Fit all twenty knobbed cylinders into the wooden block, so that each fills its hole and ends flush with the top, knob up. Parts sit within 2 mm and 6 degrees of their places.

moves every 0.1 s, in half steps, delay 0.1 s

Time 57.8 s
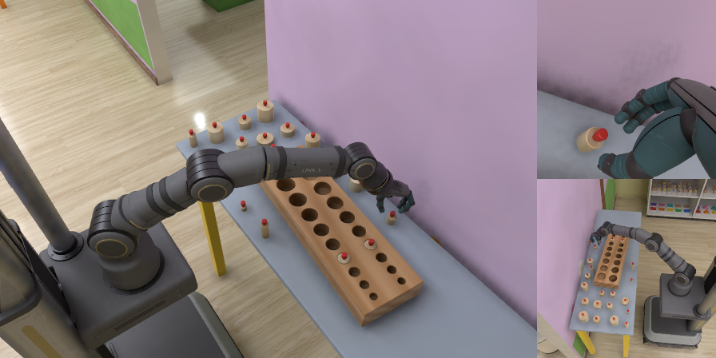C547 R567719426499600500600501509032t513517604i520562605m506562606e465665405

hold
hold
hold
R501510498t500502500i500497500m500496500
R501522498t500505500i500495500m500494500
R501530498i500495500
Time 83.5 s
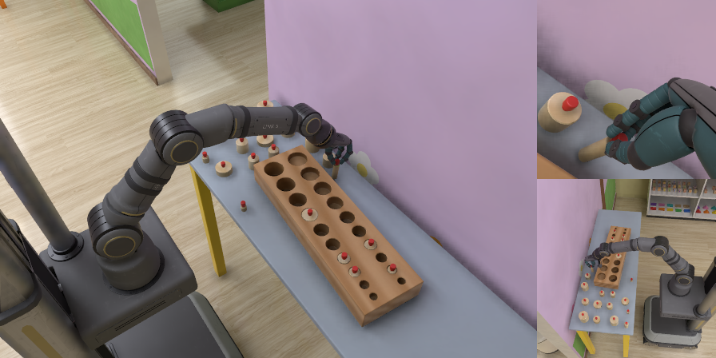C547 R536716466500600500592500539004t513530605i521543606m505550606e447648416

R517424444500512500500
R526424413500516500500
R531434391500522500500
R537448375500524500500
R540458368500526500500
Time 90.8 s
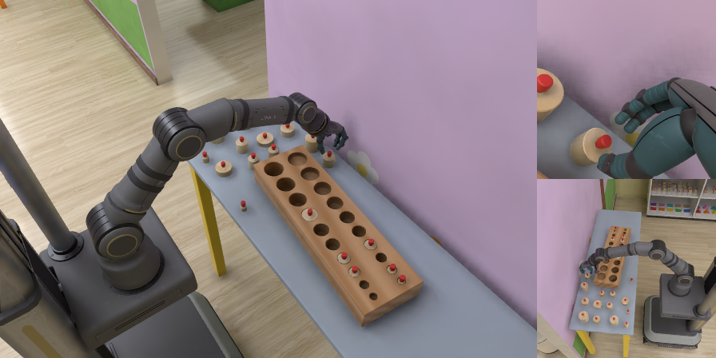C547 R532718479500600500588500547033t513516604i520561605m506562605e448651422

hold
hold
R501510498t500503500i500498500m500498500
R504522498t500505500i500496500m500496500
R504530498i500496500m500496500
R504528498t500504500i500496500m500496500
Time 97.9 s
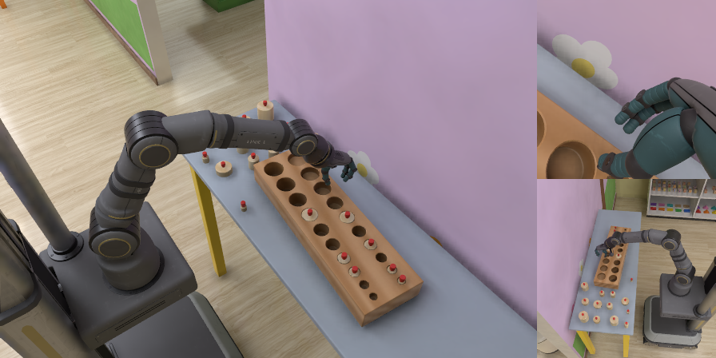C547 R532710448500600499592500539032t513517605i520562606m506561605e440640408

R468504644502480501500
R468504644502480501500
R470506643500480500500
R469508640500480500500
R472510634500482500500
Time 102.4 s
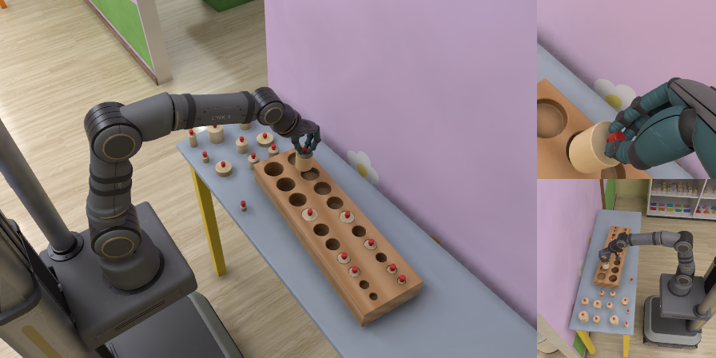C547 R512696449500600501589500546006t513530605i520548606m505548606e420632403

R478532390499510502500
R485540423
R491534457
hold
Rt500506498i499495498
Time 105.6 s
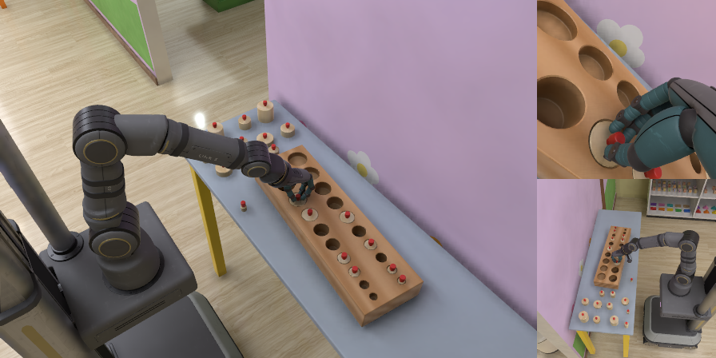C547 R509715434503600499591498542010t512527605i520550606m505550605e419632401

R497474503t501490500i500511500m500511500
R488472518500496500500i500510500m500510500
R474476538500492503500
R457486566500486503500
R441496589502482504500
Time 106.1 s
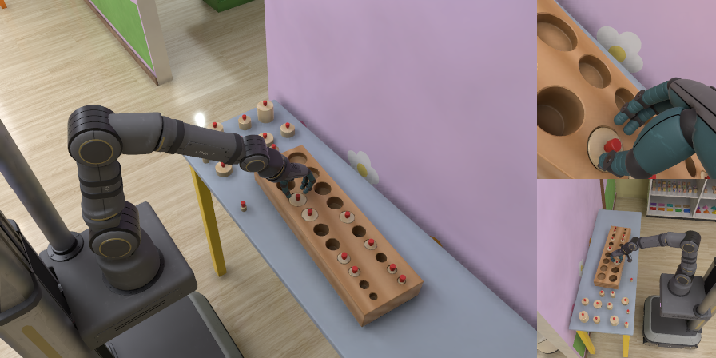C547 R507711437502600499590498544032t513517605i520561606m505561605e416632400

R430504606500478503500
R425508615500476503500t500500499
R423510618500474503500
R423512618502474504500
R421514616503476503500
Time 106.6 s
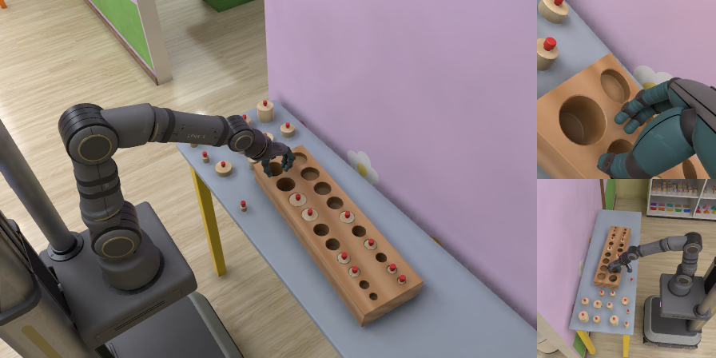C547 R493712458501600499582500557032t513517604i520562606m505562605e414631402

R425518612502476501500
R437520593502480501500
R452522572502484501500
R470518543
hold
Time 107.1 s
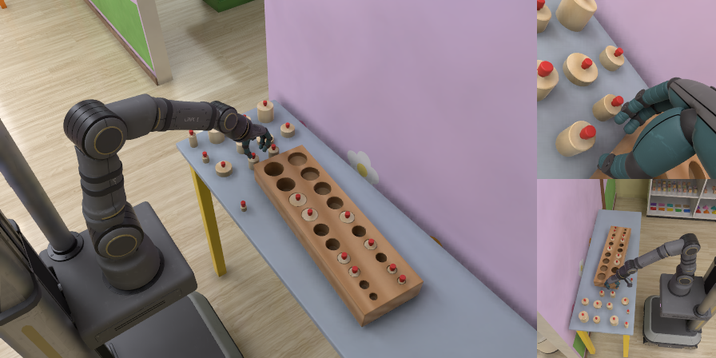C547 R481716477500600500573500568032t513517604i520562606m505562605e417632406

hold
hold
hold
R503510500t500502501i500496500m500497500
R503522500t500504501i500494500m500495500
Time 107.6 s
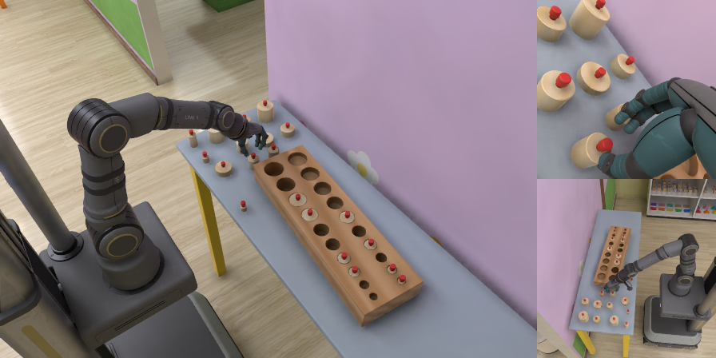C547 R479717479500600500573500569031t513517604i520561606m505561605e417632406

R501530498t500504500i500494500m500495500
R500528500t500506500i500493500m500495500
R500518500t500506500i500493500m500495500
R500510500i500493500m500494500
Rt500505500i500493500m500494500
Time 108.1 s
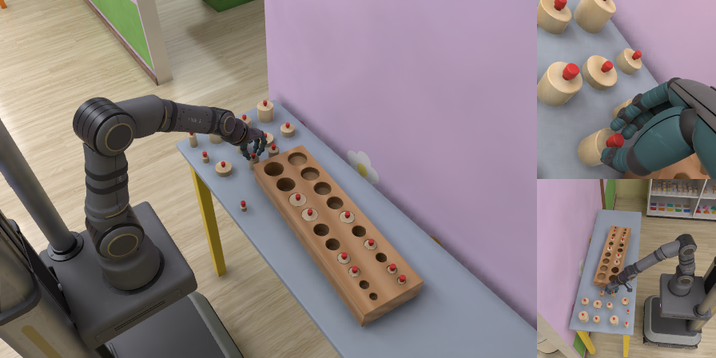C547 R479722479500600500573500569014t513524605i520550606m505553606e419633408

Rt500505500i500493500m500494500
Rt500505500i499493500m500494500
Rm500494500
Rt500505498i499496498m500498498
Rt500506498i499498499
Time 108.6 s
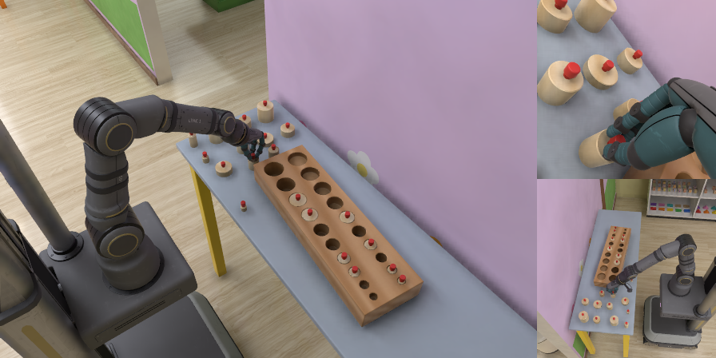C547 R479722479500600500573500569005t513527605i520543606m505546606e419633408

hold
hold
R501480498i500500499
R504456498
R510422490500502500500
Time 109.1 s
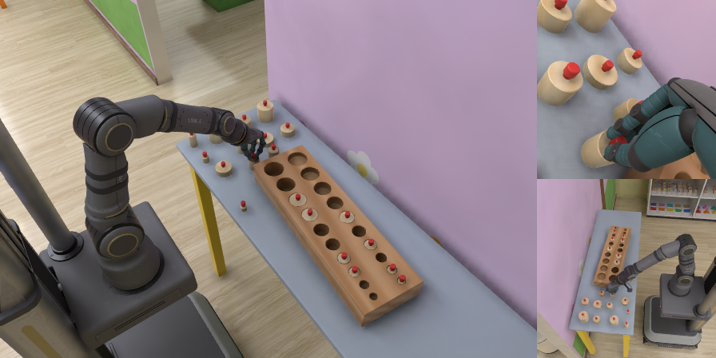C547 R479720478500600500573500569005t512527605i520542606m505548605e418633407

R518396481500504500500
R536384462500510500500
R554388443500514500500
R574410421500518500500
R588436407500522500500
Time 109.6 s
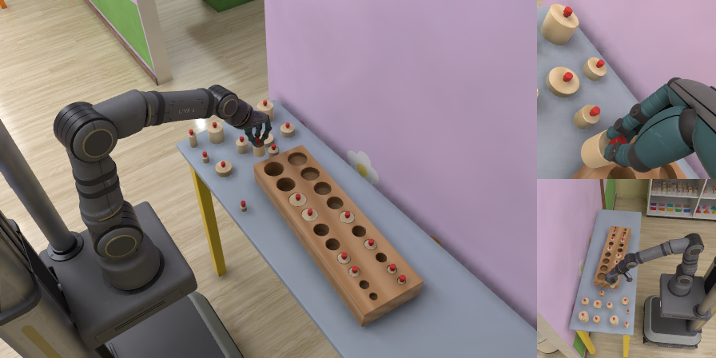C547 R486700471500600500577500564005t512527605i520542606m505548605e412631402

R597462396500524500500
R602482392498526499500t503506499i500501500
R604494391498528499500
R605500389498528499500
R605502389500528500500
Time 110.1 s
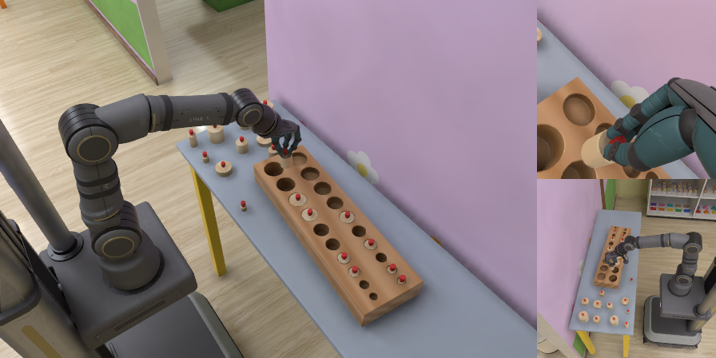C547 R506695450500600500587500549005t513527605i520543606m505548605e415632401

R605504386500528500500
R603504388500528500500
R603504388500528500500
R605504389498526499500
R604506391498526499500
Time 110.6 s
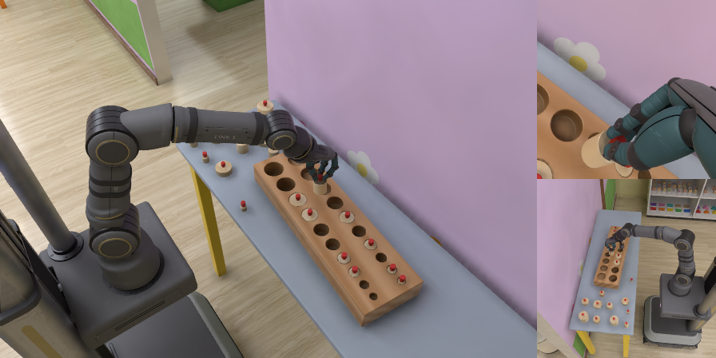C547 R526695428499600500595500532005t513527605i520543606m505548605e427634402

R602516392498526499500e575530486
R593528400500524500500
R574542421501520498500
R550548445501514498500t501506498
R527538470
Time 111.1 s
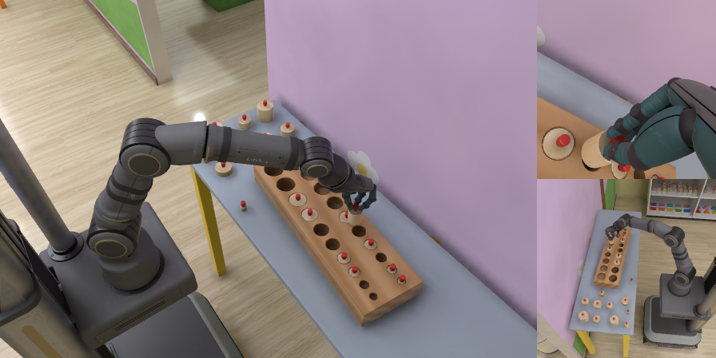C547 R542701410500600500598500518005t513527605i520543606m505548605e440640399

hold
hold
hold
hold
hold
hold
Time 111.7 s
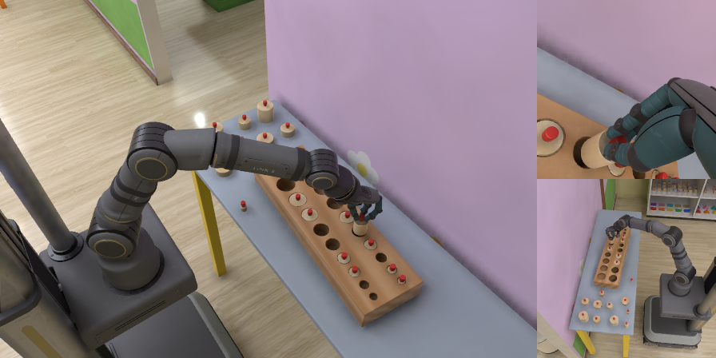C547 R544704409500600500599500517005t513527605i520543606m505548605e442641399

R502500501
R500500503
hold
hold
R500500500
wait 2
R502504501502500504500
R503506503503500505500
R503514503505500507500
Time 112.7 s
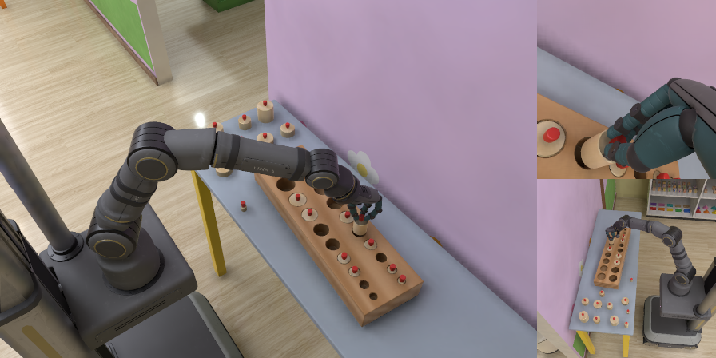C547 R544704409499600501599501517005t513527605i520543606m505548605e442641399

R502520501
R502530501502500501500
R502538501
R500544500
R500542500
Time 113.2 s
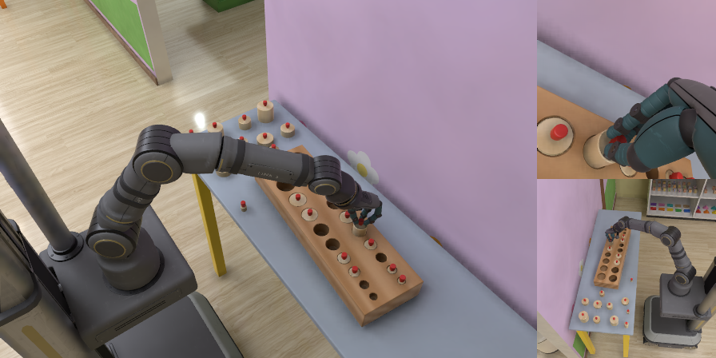C547 R544710409497600502599502516005t513528605i520543606m505548605e444642398

R500534500
R500524500
hold
hold
R500502500
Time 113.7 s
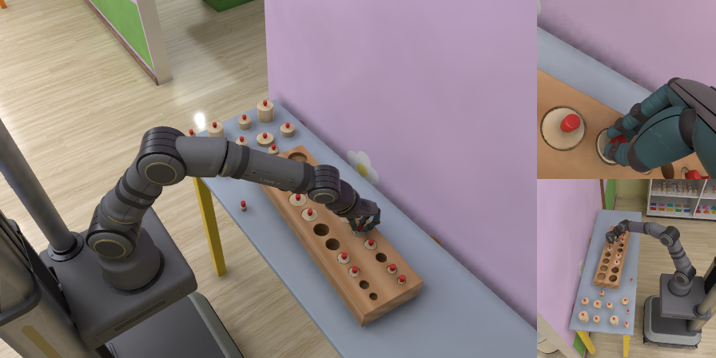C547 R544715409498600502599502517005t513528605i520543606m505548605e445643398

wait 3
R500502500t500504499i501501500m500499500
Rt500501500i501500500
Rt500499500i500501500m500501500
Rt500499500i499502501
Rt500498500i500503501m500502500
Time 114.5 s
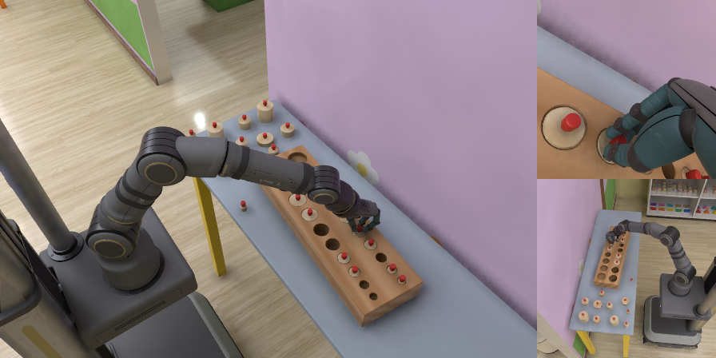C547 R544715409497600502599502517007t512526605i520543606m505549605e446643398

Rt500498500i500504501m500503500
R500486500t500495500i499507500m500506500
R499472504t500491500i499516499m500511500
R487468523500496500500t500491499i500516499m500510500
R469472547498490499500t500495500i501512499
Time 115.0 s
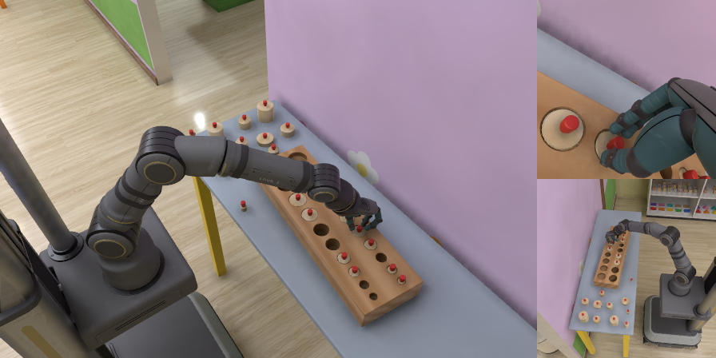C547 R544713410497600502599502517027t512518605i519556607m505559605e445643399

R449484579498484499500t500499500i501506499
R433492602497478497500
R423498618497476497500i500500499
R418500624498474496500
R417504625500474497500
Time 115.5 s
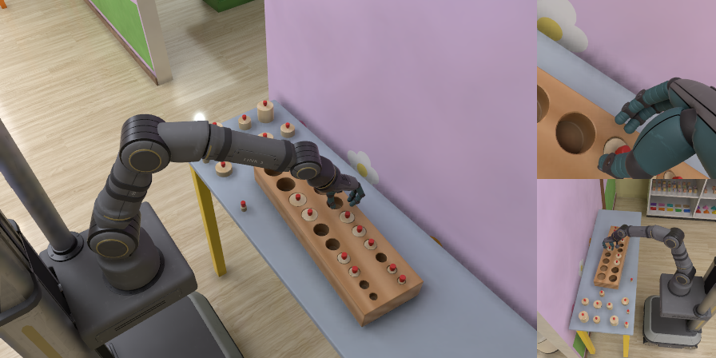C547 R532711429499600500595501530032t512517605i520562605m505562605e436638403

R415504627498474499500
R415506627500474500500
R417504628500474500500
R417504628500474500500
R417504628500474500500
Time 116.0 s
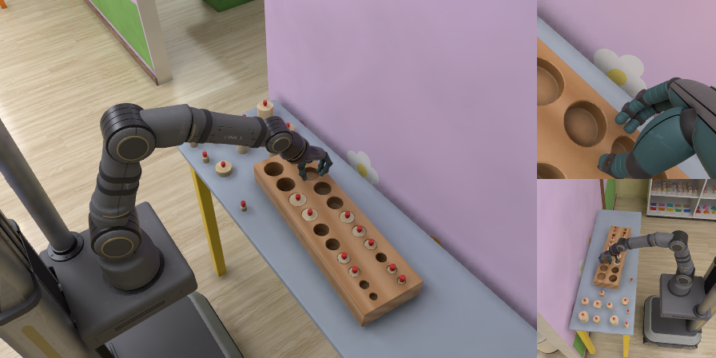C547 R515712454500600500589500546032t512517605i520561605m505562605e429635407

R417506625500474500500
R417506625500474500500
R418510624502474501500
R422516619502476501500
R436526598502480501500
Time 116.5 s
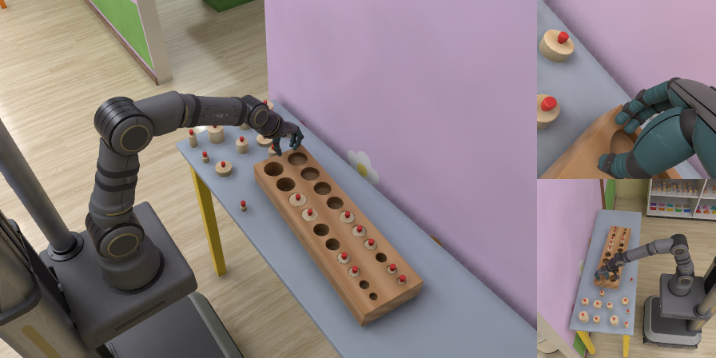C547 R500713479500600500579500561032t512517605i520561605m505562605e427636412

R452532572500484500500
R472528541
hold
hold
hold
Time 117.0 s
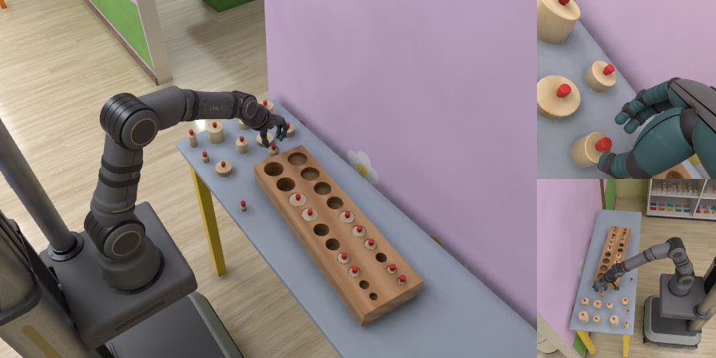C547 R493718488500600500575500566032t512517605i520561605m505562605e428637416

hold
R501510498t500504500i500498500m500497500
R501522498t500506500i500496500m500495500
R501528498t500506500i500496500
R501528498t500506500i500496500m500495500
R501520498t500505500i500496500m500495500
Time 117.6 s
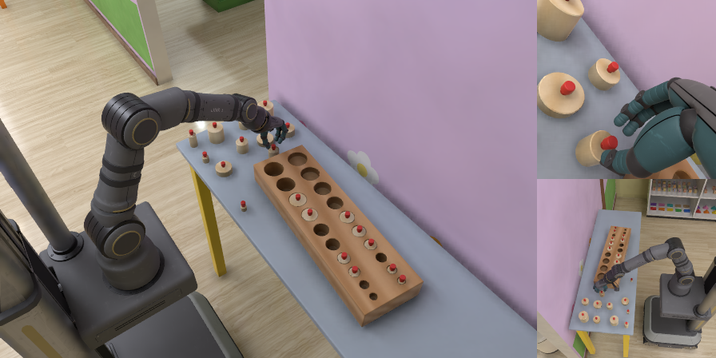C547 R493721488500600500575500566022t512522605i520558605m505557605e429638417

Rt500505500i500496500m500495500
R503504500502500501500t500505500i500496500m500495500
Rt500505500i500496500m500495500
Rt500505500i500495500m500495500
Rt500502500i500495500m500495500
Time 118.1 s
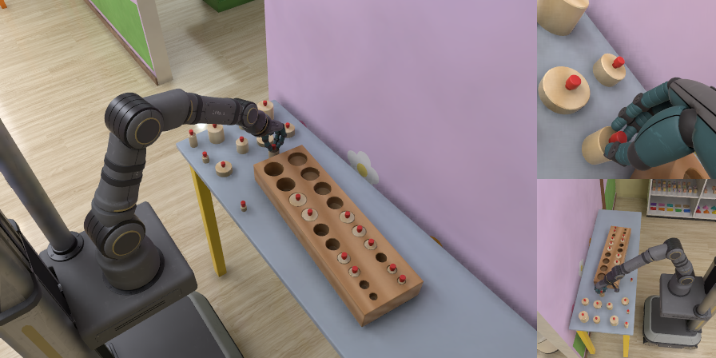C547 R493723488500600500575500566009t513529605i520552605m505550605e429638418

Rt500500499i500495500m500500499
Rt500504499i500499500m500498499
R500496500t501509498m500497499
R501480498i500500499
R501458496t500507498i500498499
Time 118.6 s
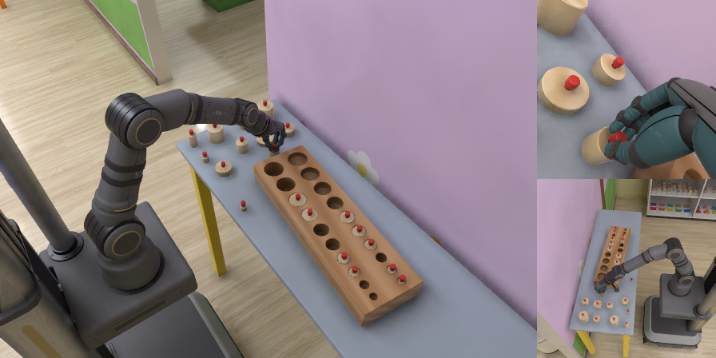C547 R493723488500600500575500566007t513530605i520550606m506549606e429638418

R506426487500502500500t500505498i499497499
R510402475500506500500
R521392448500510500500
R530398424500516500500
R540422399500520500500
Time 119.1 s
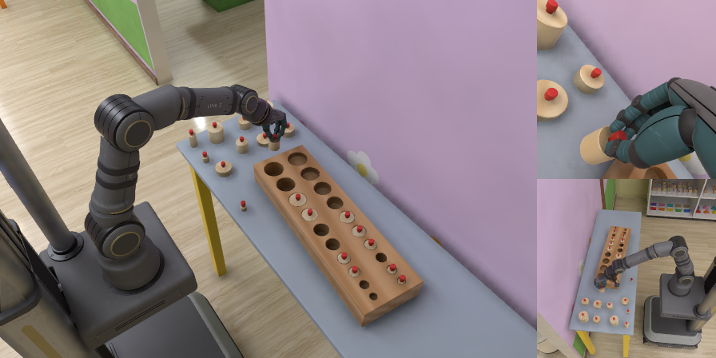C547 R495707483500600500577500564006t513530605i520549605m506549606e424634411

R547446381499524502500
R550470371499526502500
R554486366499526502500
R554498363498528499500
R557502363498528499500
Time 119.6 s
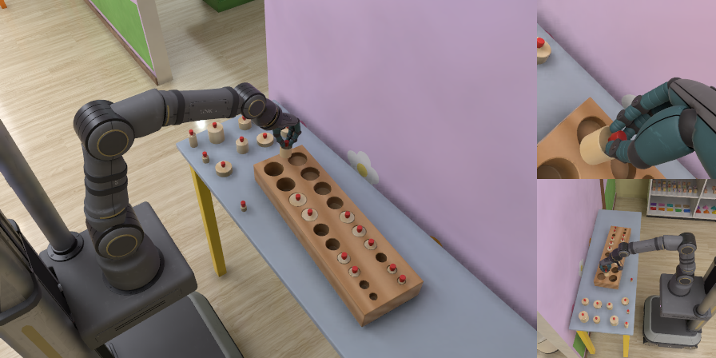C547 R504698460500600500586500550006t513530605i520549605m506549606e418632404

R555504362498528499500
R554504363500528500500
R554506363500528500500
R555504365500528500500
R555506365499528502500
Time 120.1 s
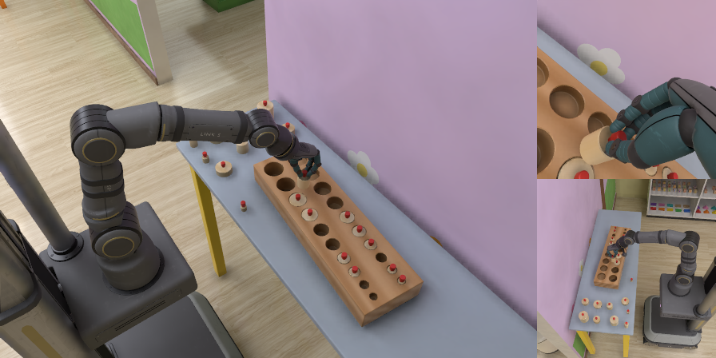C547 R514699433500600500594500533006t513530605i520549605m506549606e418632401

R555506365499528502500
R554512366500526500500
R551516374498526499500
R540526396498520499500
R530532424498516499500
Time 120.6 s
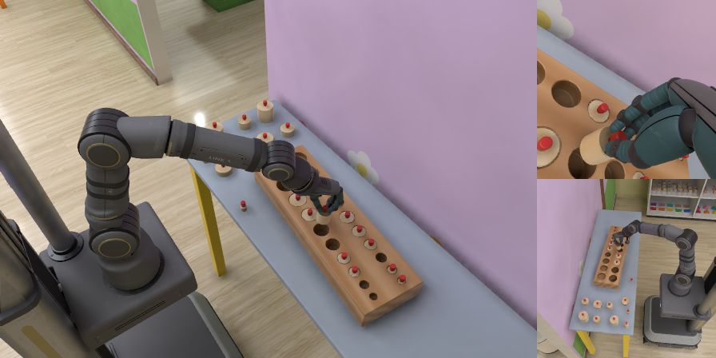C547 R525701407500600500599500516006t513530605i520549605m506549606e425633399

R518526455
R510516478i500498499m500496498
hold
hold
hold
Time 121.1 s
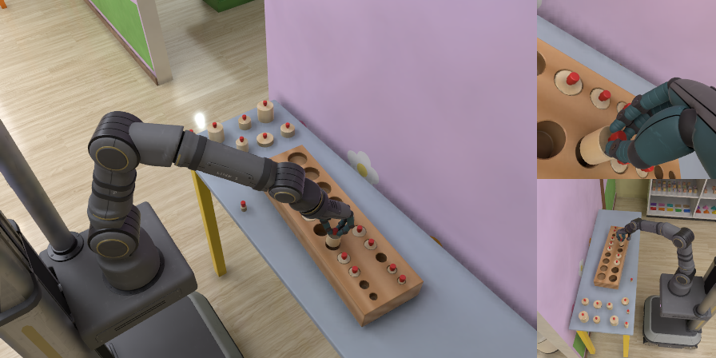C547 R528705400500600500599500511006t513530605i520549605m506549606e427634399

hold
R497502500495500496500
R497506500493500492500
R496512502493500492500
R499520502
R500526500
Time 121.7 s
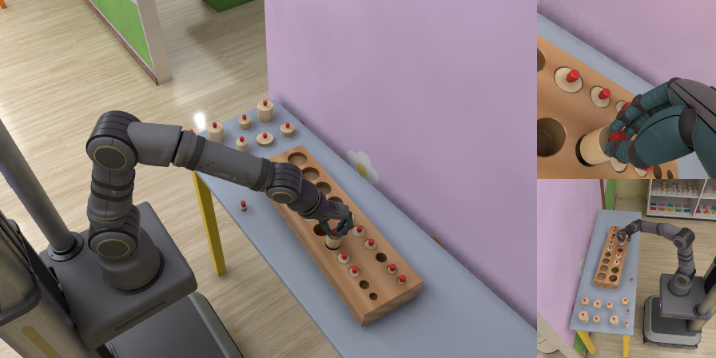C547 R527706400503600497599497511006t513530605i520549605m506549606e426634399

R500532500
R500538500
R500538500
R500532500
R500522500
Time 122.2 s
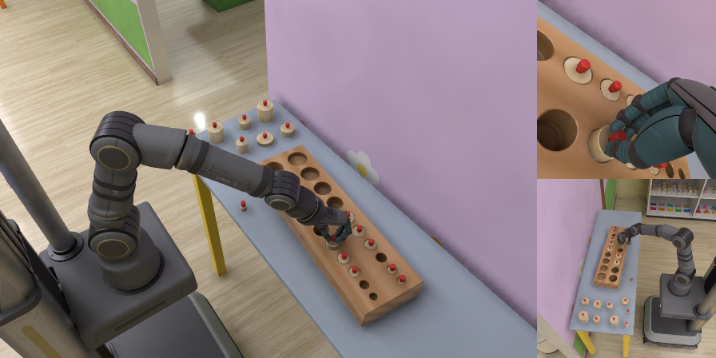C547 R527713400504600496599496511006t513530605i520549605m506549606e429635399

hold
R500506500
hold
hold
hold
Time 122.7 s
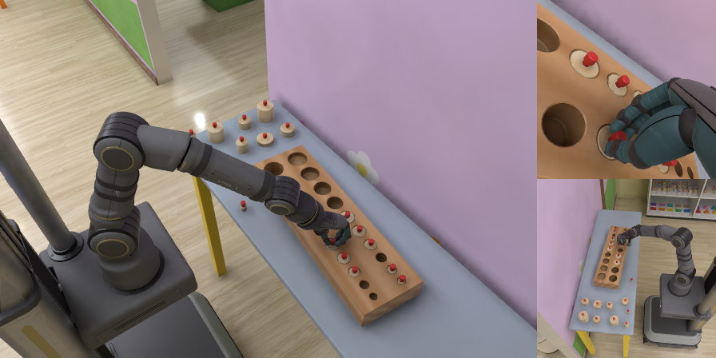C547 R527715400504600497599496511006t513530605i520549605m506549606e429635399

Rt500503499i500499500m500498499
R502502501t500501500i500501500m500500501
Rt500499500m500501500
Rt500498500i500502500m500502500
Rt500498500i500502500m500502499
R500498500t500497500i500503500m500503500
R500486500t500490500i500508500m500508500
